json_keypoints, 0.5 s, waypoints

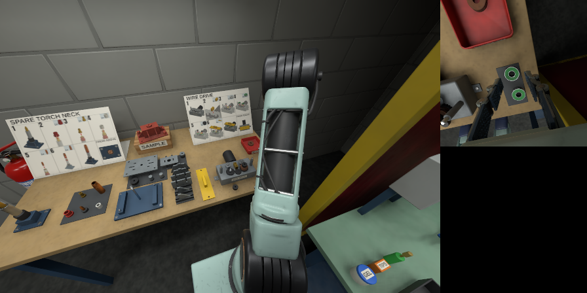R 445 -314 909, 1 0 -100, 2 -100 0, 52. Base. Camera 0 111 1477, 71 -22 -67, -29 -96 0
{"arm": {"points": [444.6, -314.3, 1029.1, 444.6, -278.2, 909.2, 445.8, -350.1, 909.1]}, "base": [0.0, 0.0, 0.000]}

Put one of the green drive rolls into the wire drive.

{"arm": {"points": [443.1, -312.2, 1001.0, 442.9, -276.0, 881.1, 444.1, -347.9, 880.9]}, "base": [-0.1, 0.1, 0.000]}
